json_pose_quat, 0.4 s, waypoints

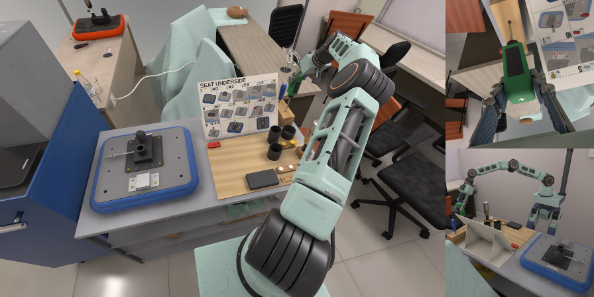R 727 -424 268, 58 0 -82, -1 100 0, 41. Base. Camera -6 117 774, 61 -14 -78, -23 -97 0
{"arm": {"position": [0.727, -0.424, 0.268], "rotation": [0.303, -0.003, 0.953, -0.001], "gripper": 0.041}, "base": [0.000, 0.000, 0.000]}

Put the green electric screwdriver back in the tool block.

{"arm": {"position": [0.728, -0.422, 0.248], "rotation": [0.304, -0.004, 0.953, -0.002], "gripper": 0.032}}
